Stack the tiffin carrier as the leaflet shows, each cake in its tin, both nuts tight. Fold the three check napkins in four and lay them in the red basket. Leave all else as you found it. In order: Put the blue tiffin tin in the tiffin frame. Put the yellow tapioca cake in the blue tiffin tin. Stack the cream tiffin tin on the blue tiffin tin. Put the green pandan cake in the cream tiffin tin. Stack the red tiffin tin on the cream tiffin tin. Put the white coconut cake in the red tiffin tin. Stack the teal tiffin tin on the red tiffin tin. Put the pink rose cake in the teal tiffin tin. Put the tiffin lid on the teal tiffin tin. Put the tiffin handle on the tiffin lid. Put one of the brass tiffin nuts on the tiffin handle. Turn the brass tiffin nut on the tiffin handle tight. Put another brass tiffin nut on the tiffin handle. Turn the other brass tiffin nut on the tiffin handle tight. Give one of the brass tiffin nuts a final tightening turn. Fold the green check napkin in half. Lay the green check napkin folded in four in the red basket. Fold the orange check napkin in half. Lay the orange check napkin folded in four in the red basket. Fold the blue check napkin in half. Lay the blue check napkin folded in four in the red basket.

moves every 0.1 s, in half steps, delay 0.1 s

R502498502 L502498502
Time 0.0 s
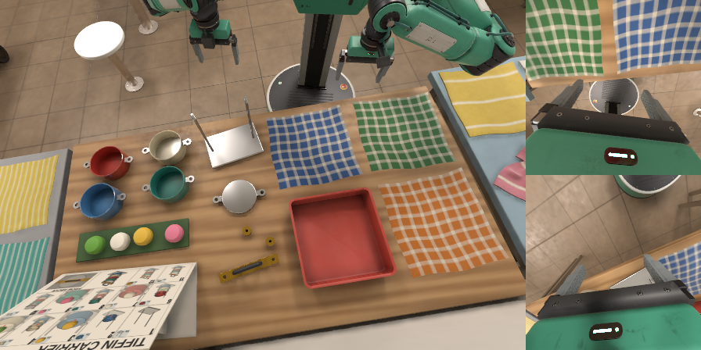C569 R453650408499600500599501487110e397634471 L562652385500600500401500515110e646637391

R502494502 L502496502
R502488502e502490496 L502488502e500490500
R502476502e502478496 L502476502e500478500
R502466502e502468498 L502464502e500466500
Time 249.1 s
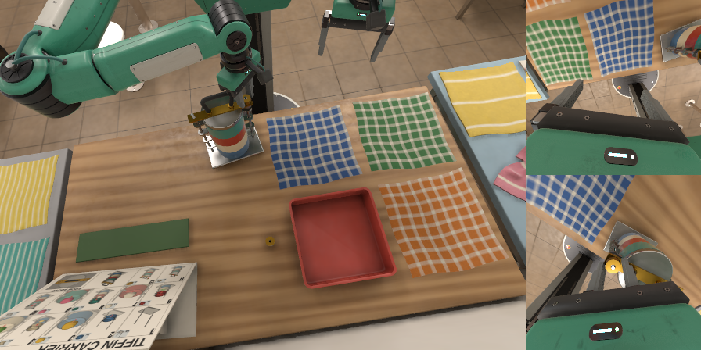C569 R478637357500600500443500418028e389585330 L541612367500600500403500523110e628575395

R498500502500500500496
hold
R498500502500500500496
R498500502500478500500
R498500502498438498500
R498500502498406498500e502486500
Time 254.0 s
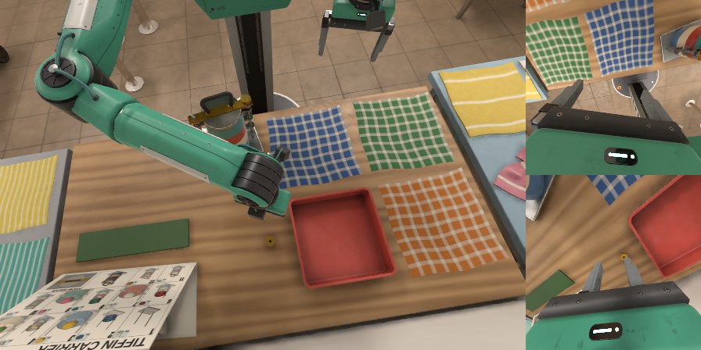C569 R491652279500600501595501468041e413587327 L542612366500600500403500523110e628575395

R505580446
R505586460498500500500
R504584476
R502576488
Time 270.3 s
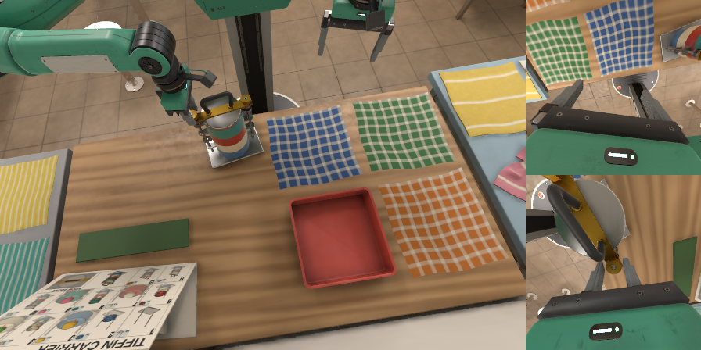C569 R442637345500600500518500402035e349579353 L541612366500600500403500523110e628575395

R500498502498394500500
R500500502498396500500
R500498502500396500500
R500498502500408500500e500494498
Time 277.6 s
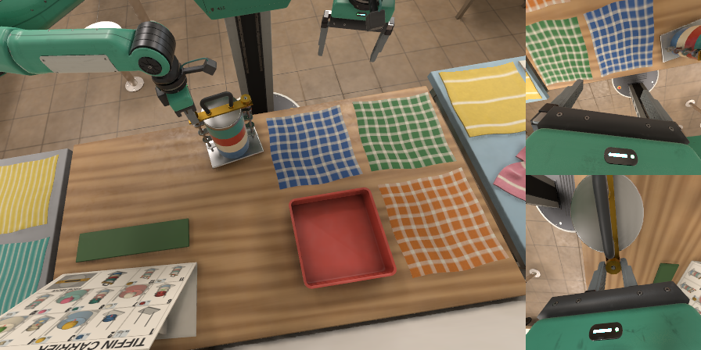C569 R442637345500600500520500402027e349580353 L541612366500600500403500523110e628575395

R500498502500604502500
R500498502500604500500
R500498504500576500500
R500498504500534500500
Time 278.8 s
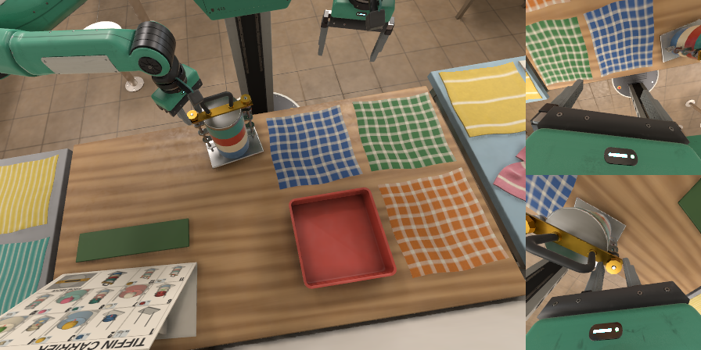C569 R442637345500600500463500407035e350581352 L541612366500600500403500523110e628575395

R498498502500396500500
R500498502498396498500
R500500502500396498500
R500498502500394500500e500494498
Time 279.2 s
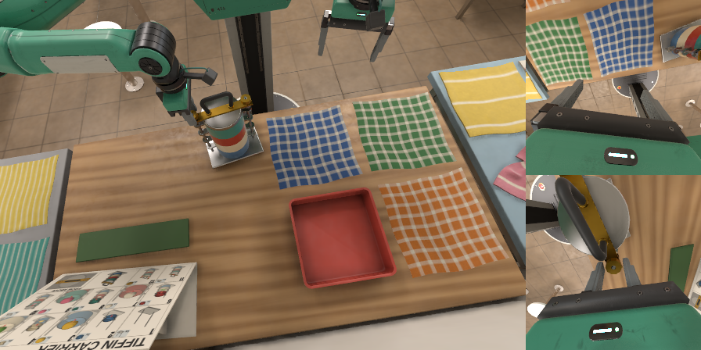C569 R442637345501600500536500407035e349580352 L541612367500600500403500523110e628575395

R500498502500394500500
R500498502498396500500
R498500502498396500500
R498498502500424500500e502494498
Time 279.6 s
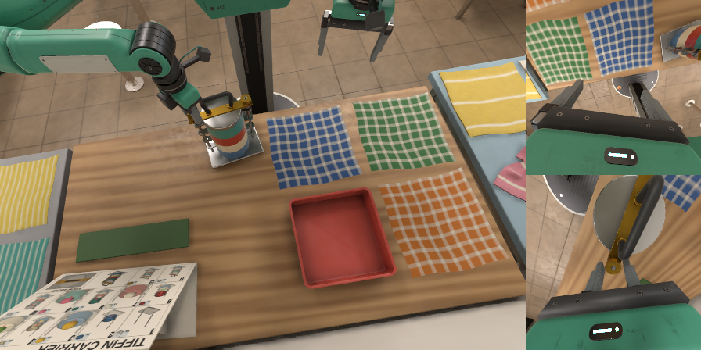C569 R442637345500600500586500449035e350579352 L541612366500600500403500523110e628575395

R500498502500466500500
hold
hold
R500498502500500500496
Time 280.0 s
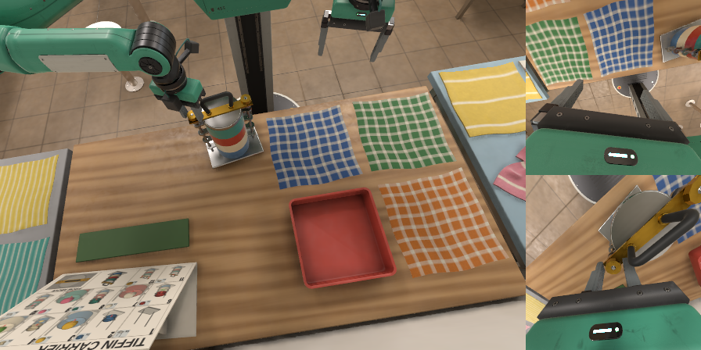C569 R442637345500600500596500471035e350578352 L541612366500600500403500523110e628575395

hold
R498498502500500500496
hold
R500500502500500500496
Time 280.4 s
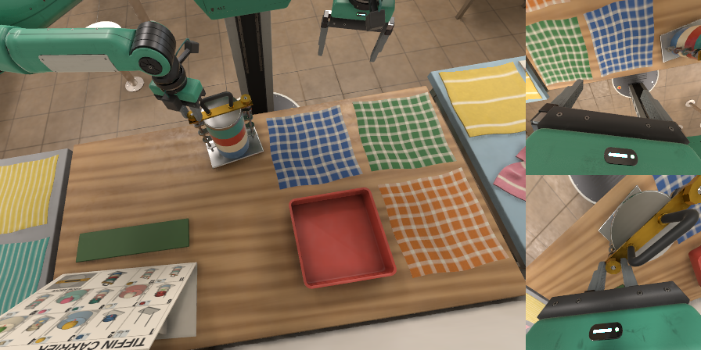C569 R442637345500600500596500471028e350578352 L541612367500600500403500523110e628575395

hold
R500500502500502500500
R500500502500530500500
R500500502500570500500
R500500502500598500500e498500500
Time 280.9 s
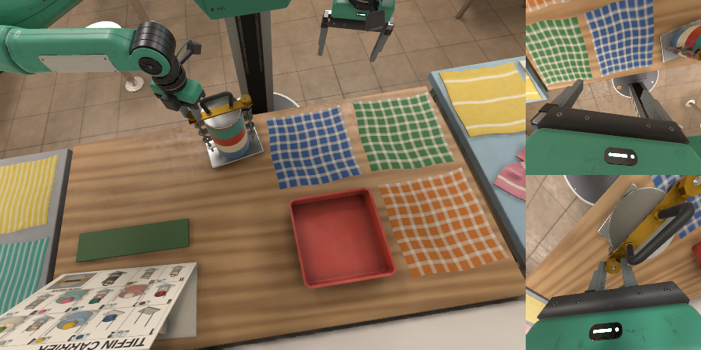C569 R442637345500600500587500450028e350579352 L541612366500600500403500523110e628575395

R500498502500604500500
R500498502500606500500
R500498502500606500500
R500498502500604500500
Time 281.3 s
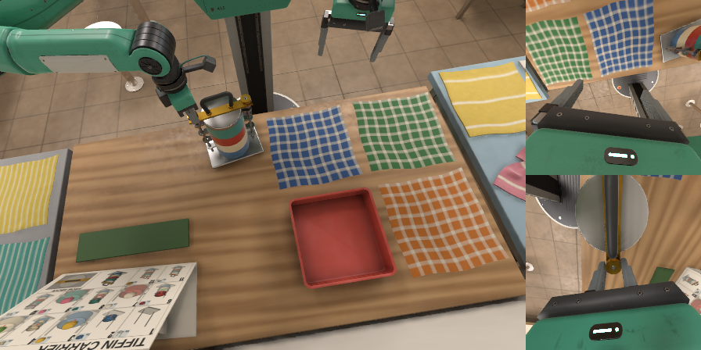C569 R442637345500600500530500404028e349579352 L541612366500600500403500523110e628575395

R498498502500604500500e502500500
R498498502500586500500
R500498504500560500500
R500498502500540500500
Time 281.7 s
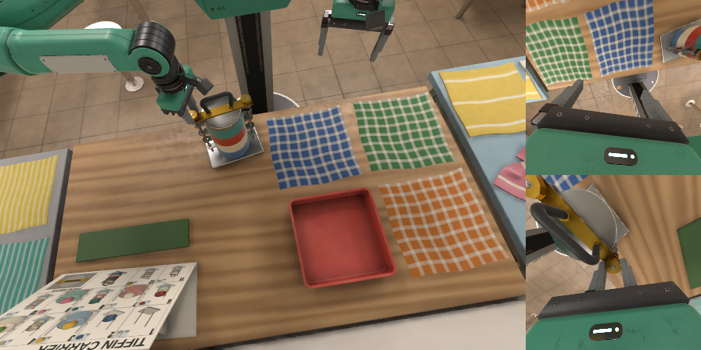C569 R442637345500600500467500406027e349580353 L541612366500600500403500523110e628575395

R500498502502534500500
R500498502500534500500
R500498502500536500500
R500498502500524500500
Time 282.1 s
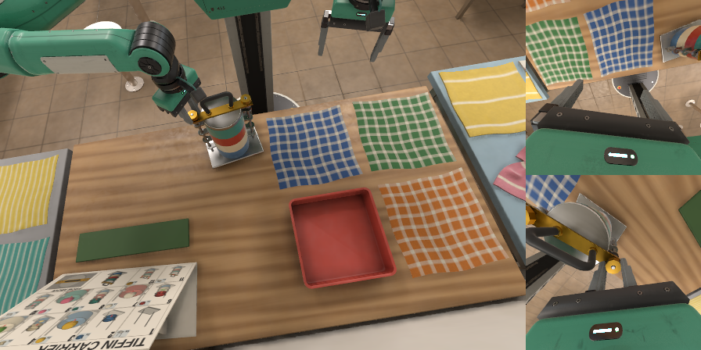C569 R442637345500600500445500417027e349581353 L541612366500600500403500523110e628575395

R500498502500510500500
hold
hold
R500498502500500500508
hold
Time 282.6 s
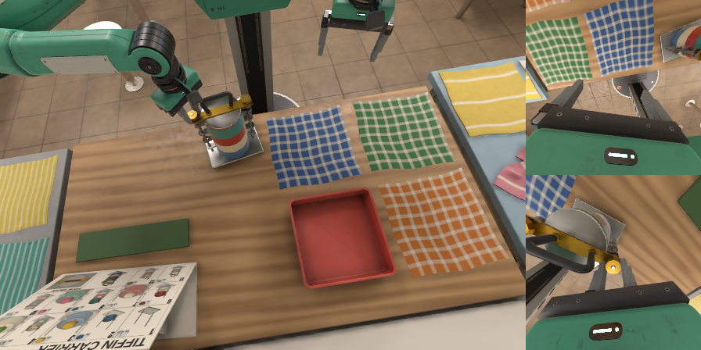C569 R442637345500600500443500418027e349581353 L541612366500600500403500523110e628575395

hold
hold
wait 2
R500498502500488500500
R502498502500450500500
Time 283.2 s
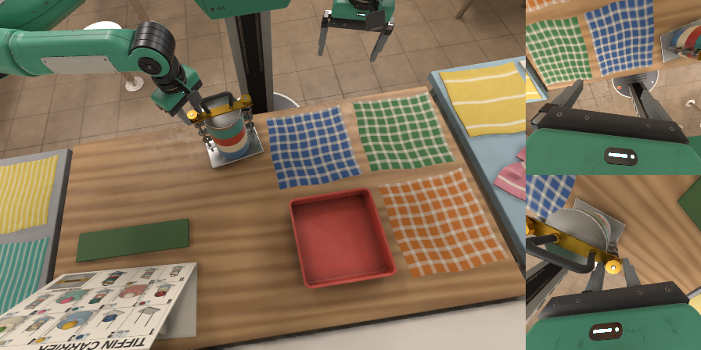C569 R442637345500600500444500417035e349581353 L541612366500600500403500523110e628575395

R502498502500414500500
R500500502500398500500e504492496
R498500502500396500500
R498498502498394498500
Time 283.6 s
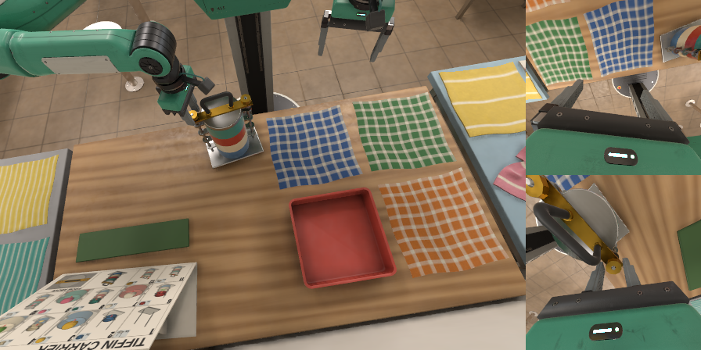C569 R442637345500600500499500400035e350580352 L541612366500600500403500523110e628575395

R500498502500394498500
R500498502500394500500e500494498
R500498502500396500500
R500498502498396500500
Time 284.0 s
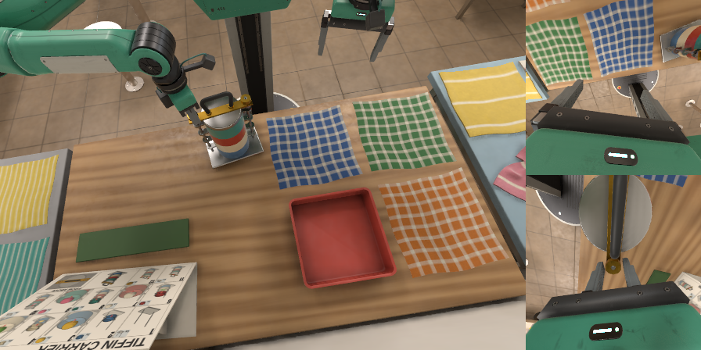C569 R442636345500600500568500427035e350579352 L541611366500600500403500523110e628575395

R500500502500408500500e498494498
R500498502500444500500
hold
hold
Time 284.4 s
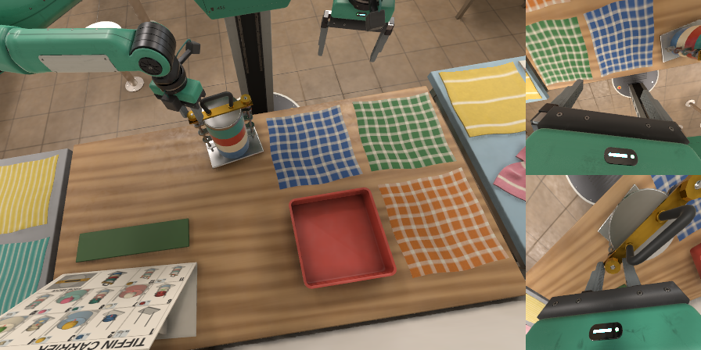C569 R442637345500600500596500471035e350578352 L541612366500600500403500523110e628575395

R498500502500500500496
hold
hold
R500498502500500500496
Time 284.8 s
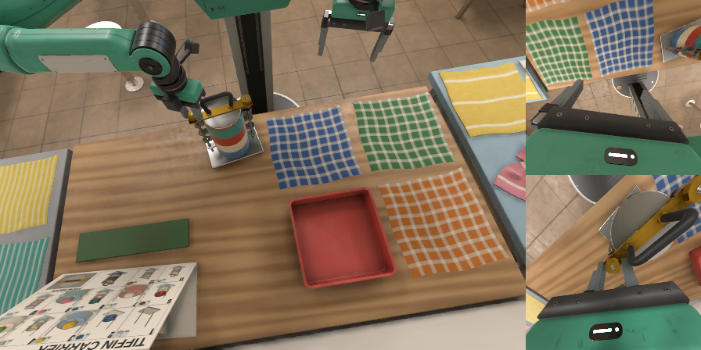C569 R442637345500600500596500471031e350578352 L541612366500600500403500523110e628575395

hold
R500498502500500500496
hold
R500498502500500500496
R500498502500502500500
R500498502500530500500
R500498502500570500500
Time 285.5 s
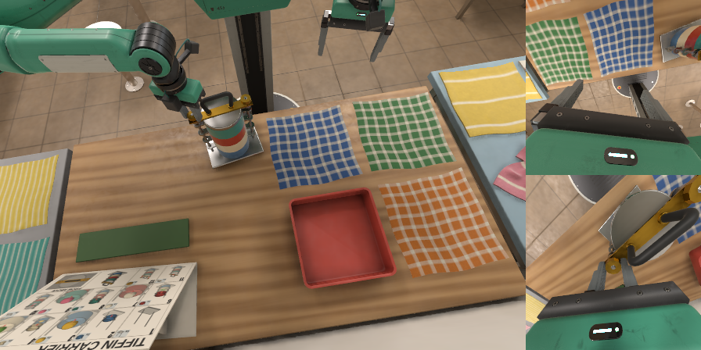C569 R442637345500600500595500469028e350578352 L541612366500600500403500523110e628575395

R500498502500598500500
R500498502500604500500e500502500
R500498502500606500500
R500498502500604500500
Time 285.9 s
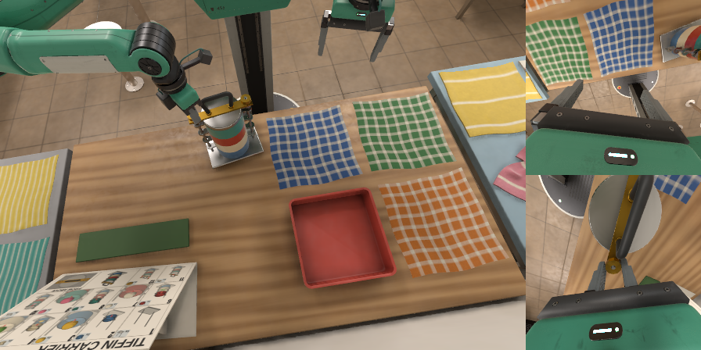C569 R442637345500600500554500416028e349579352 L541612366500600500403500523110e628575395

R500498502500584500500
R500498502500556500500
R502498502500540500500e506498496
R502498502500536500500
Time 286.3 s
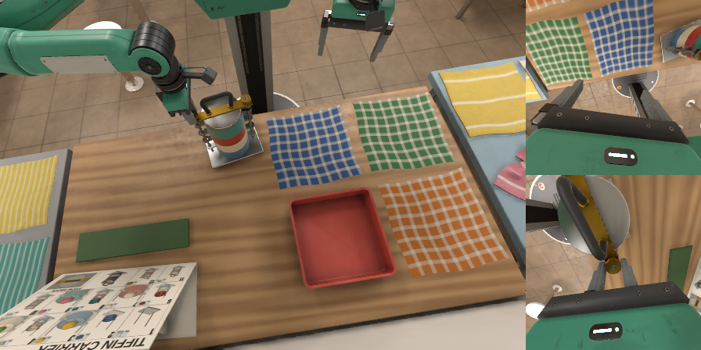C569 R442637345501600500504500400028e349580353 L541612366500600500403500523110e628575395

R502498502500534500500
R500498502500534500500
R500498502502554500500
R500498502502580500500
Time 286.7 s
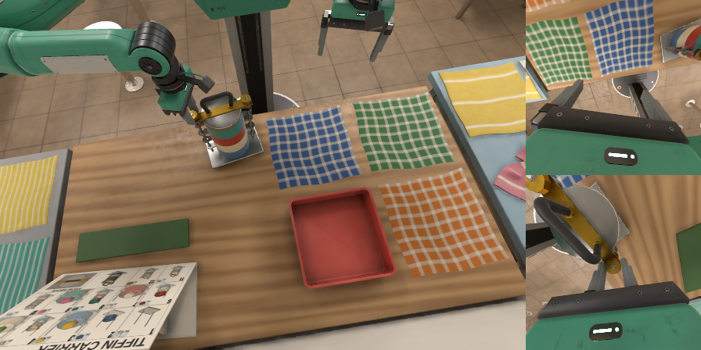C569 R442637345500600500477500403028e349580353 L541612366500600500403500523110e628575395

R500498502500570500500e504498498
R500498502500534500500
hold
hold
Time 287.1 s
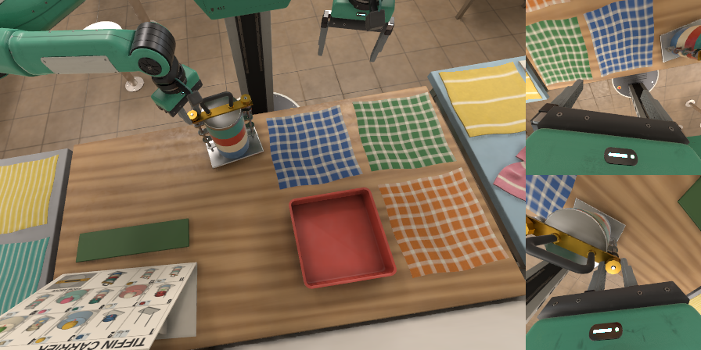C569 R442637345500600500442500418028e349580353 L541612366500600500403500523110e628575395

R500498502500500500515
R500498502500500500507
R500498502500500500496
hold
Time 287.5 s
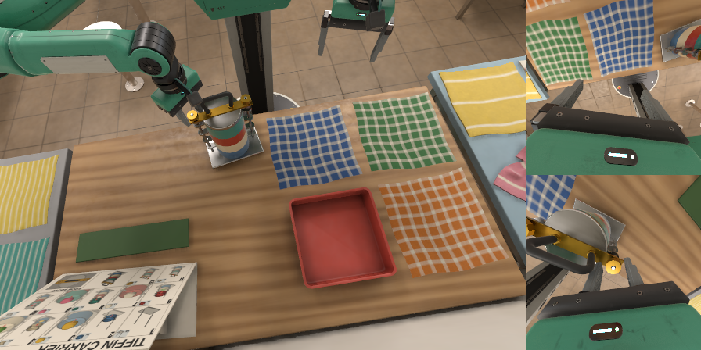C569 R442637345500600500442500418035e349580352 L541612366500600500403500523110e628575395

R500498502500498500497
hold
R500496502500488500500
R500496502500450500500
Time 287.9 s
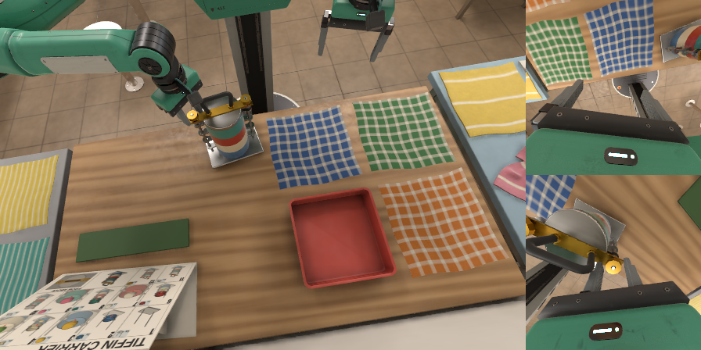C569 R442637345500600500443500417039e350580352 L541612366500600500403500523110e628575395

R500498502498414500500
R500500502498400500500
R500500502500396500500
R500498502500394500500e500492498
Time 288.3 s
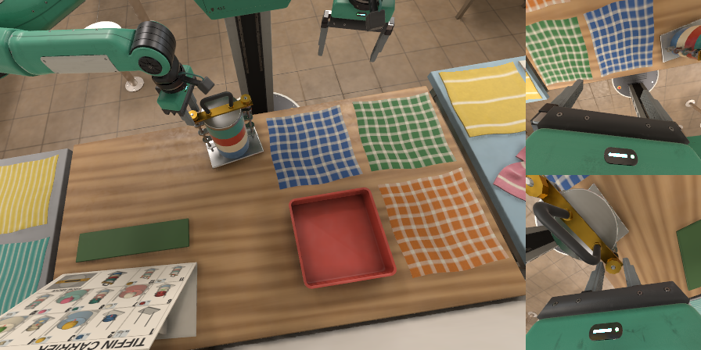C569 R442636345500600500500500400035e350580352 L541612366500600500403500523110e628575395

R498498502500396498500
R498498502500394498500
R498498502500394500500
R500498502498394500500e506490496
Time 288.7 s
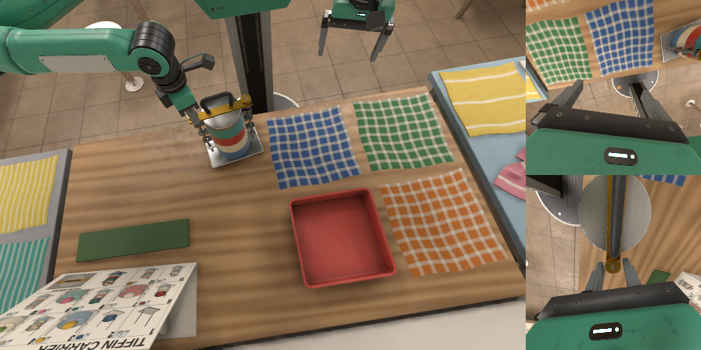C569 R442636345501600500568500427035e349579352 L541612366500600500403500523110e628575395

R500498502498408500500
R500498502500444500500
hold
R500500502500498500500
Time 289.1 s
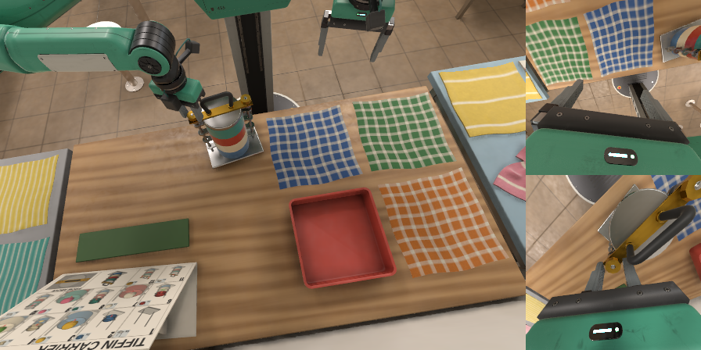C569 R442636345500600500596500471035e350578352 L541612366500600500403500523110e628575395

hold
R500498502500500500496
hold
R500498502500500500496
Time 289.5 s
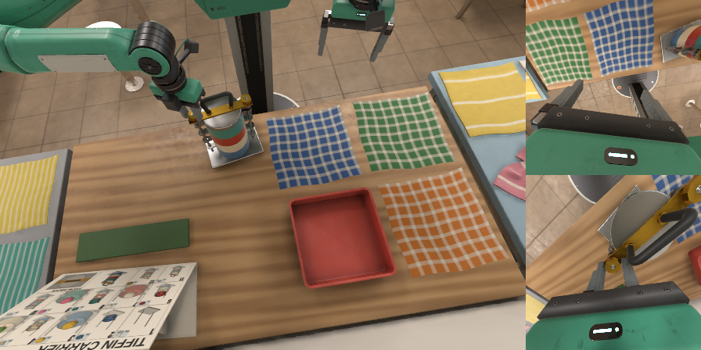C569 R442636345500600500596500471031e350578352 L541612366500600500403500523110e628575395

hold
R500500502500512500496
R500500502500550500500
R500500502500586500500
